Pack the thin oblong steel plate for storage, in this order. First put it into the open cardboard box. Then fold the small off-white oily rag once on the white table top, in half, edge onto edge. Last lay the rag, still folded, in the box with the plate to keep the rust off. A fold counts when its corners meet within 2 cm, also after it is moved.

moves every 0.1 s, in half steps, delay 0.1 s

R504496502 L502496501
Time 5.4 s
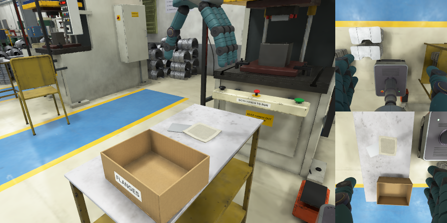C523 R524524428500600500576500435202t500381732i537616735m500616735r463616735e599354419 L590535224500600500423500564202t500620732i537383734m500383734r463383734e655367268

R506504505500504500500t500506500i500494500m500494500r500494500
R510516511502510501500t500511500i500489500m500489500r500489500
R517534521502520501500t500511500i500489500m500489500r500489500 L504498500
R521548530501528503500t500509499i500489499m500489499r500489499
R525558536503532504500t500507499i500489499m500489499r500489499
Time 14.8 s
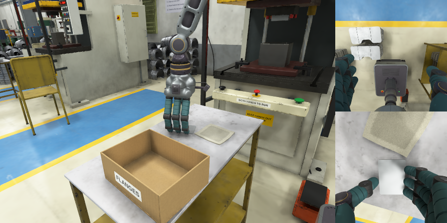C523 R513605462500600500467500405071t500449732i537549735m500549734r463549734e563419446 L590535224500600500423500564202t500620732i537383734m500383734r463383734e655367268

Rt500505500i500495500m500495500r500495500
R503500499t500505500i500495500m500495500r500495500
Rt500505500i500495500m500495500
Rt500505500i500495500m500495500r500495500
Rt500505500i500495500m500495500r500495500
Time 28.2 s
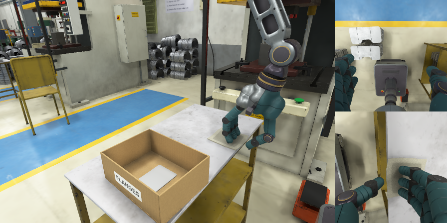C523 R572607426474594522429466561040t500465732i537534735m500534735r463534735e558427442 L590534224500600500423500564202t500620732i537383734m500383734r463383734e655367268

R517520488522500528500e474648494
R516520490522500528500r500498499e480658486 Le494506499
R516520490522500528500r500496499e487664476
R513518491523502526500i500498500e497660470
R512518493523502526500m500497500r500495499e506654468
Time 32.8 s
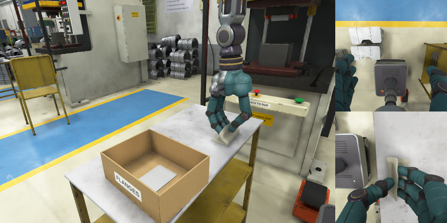C523 R560598436512599488426517565000t500495729i537526735m500522737r463526734e561403433 L590535224500600500424500564202t500620732i537383734m500383734r463383734e655367268

R483508518480500473500
R487508514482498476500
R495504506491498487500
hold
R504498500
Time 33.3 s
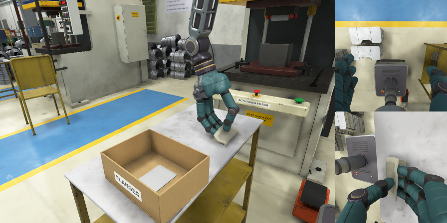C523 R557599439532591473431542559000t500495729i537526735m500522737r463526734e556415433 L590535224500600500423500564202t500620732i537383734m500383734r463383734e655367268

hold
hold
Ri500509500m500507499r500510500
hold
Ri500509500m500507499r500510500
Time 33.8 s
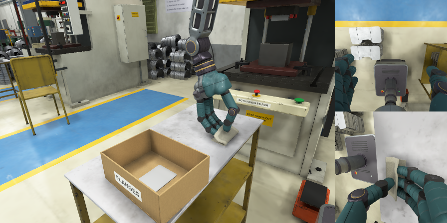C523 R557600439531591474431541560000t500496728i537527735m500524737r463527734e556415433 L590535224500600500423500564202t500620732i537383734m500383734r463383734e655367268

Ri500507500m500507498r500507500
Rm500507498
Rm500507498
Rm500505499
hold
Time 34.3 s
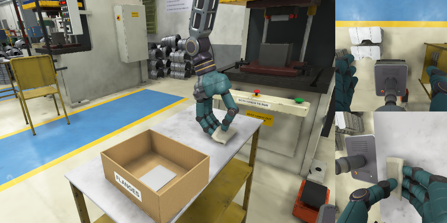C523 R557600439531591474431541560005t500503725i537539735m500537735r463539734e556415433 L590535224500600500423500564202t500620732i537383734m500383734r463383734e655367268

Rt500501500
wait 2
R494488508503500504500t500465507i500490500m500490500r500490500
R485482513507502510500i500496500m500496500r500496500
R489478510512508512500t500461505i500503500m500503500r500503500
R498482504516516514500t500472502i500510500m500510500r500509500
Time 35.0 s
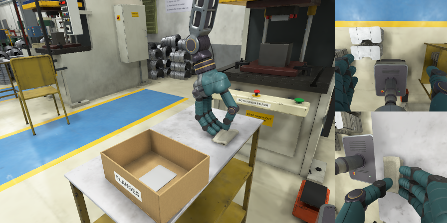C523 R555598441528593476430537561022t500482730i537533735m500533735r463533734e557412433 L590535224500600500423500564202t500620732i537383734m500383734r463383734e655367268

R506484496517520515500i500508500
R510484493519522516500
R511484492519522516500
R511486492517522517500
R511488494516520514500
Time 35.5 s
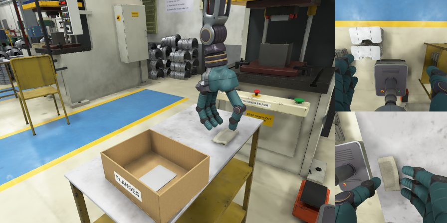C523 R555595440512599488439517577059t500455732i537543735m500543735r463542734e561400431 L590535224501600500423500564202t500620732i537383734m500383734r463383734e655367268

R510488493514518513500
R507490494511514510500
R506492496506514505500
R504494500501532503500
R504496500500556500500
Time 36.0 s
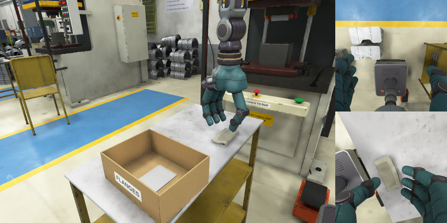C523 R556593439500600500454500589060t500455732i537543735m500543735r463542734e566395433 L590535224500600500423500564202t500620732i537383734m500383734r463383734e655367268

R504498502498572499500
R501498498498580499500
R503496499499584502500
R503496499500584500500
R504496502500576500500
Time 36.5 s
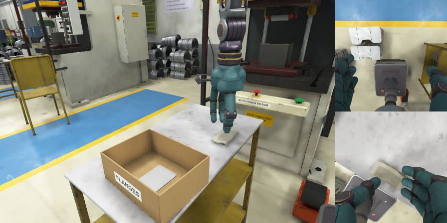C523 R557593440500600500524500597060t500454732i537543735m500543735r463542734e566395433 L590535224500600500424500564202t500620732i537383734m500383734r463383734e655367268

R500496500499564502500
R502498501499546502500
R504496502500530500500
R503496499500514500500
hold
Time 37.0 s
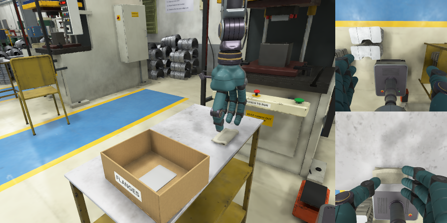C523 R556593440500600500564500576060t500454732i537543735m500543735r463542734e566395433 L590534224500600500423500564202t500620732i537383734m500383734r463383734e655367268

R504498500
hold
R503500499
R503512499
R501526498
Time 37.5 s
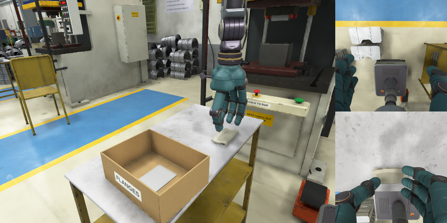C523 R556594439500600500566500576060t500454732i537543735m500543735r463542734e565396434 L590535224500600500423500564202t500620732i537383734m500383734r463383734e655367268

R502536496
R501538498499498502500
R501532498
R502522501
R500508500
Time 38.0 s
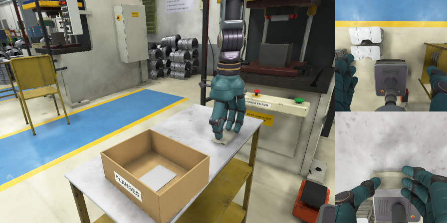C523 R556603439501600500565500576060t500454732i537543735m500543735r463542734e565404440 L590535224500600500423500564202t500620732i537383734m500383734r463383734e655367268

hold
R502502501502500501500
hold
hold
Rt500516500i500490500m500491501r500491501
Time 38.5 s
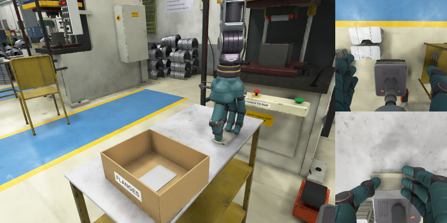C523 R556604439500600500565500576060t500455732i537543735m500543734r463542734e566406442 L590535224500600500423500564202t500620732i537383734m500383734r463383734e655367268

Rt500518499i500492501m500486498r500493502
Rt500519498i500491501m500486497r500492501
Rt500519497i500490500m500485496r500490500
Rt500519496i500489499m500487497r500489499
Rt500518496i500491499m500488498r500490499
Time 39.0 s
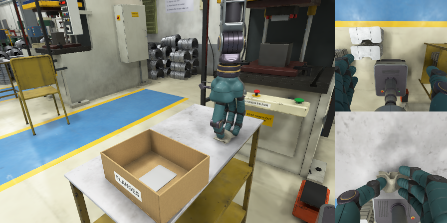C523 R556604439500600500565500576026t500474730i537532736m500528732r463533735e566406442 L590535224500600500424500564202t500620732i537383734m500383734r463383734e655367268

Rt500518495m500489497
Rm500489497
Rm500488497
hold
hold
R501480498m500487496
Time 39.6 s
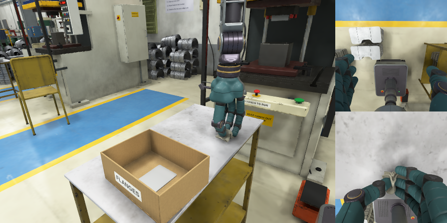C523 R556604439501600500565499576004t500488729i537523735m500521732r463523734e566406442 L590535224500600500423500564202t500620732i537383734m500383734r463383734e655367268

R499462497
R494450493500494500500
R487448485500486500500m500486495
R475450473500478500500
R469454468500474500500
